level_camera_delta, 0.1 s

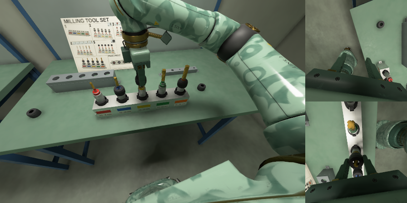R -44 242 304, 1 100 -1, 31 -1 -95, 40. L -467 167 88, 1 100 0, 36 0 93, 58. Base. Camera 418, 0 78 63, 100 0 0

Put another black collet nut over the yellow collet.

R500525500500500500490 L500500500 B500500500
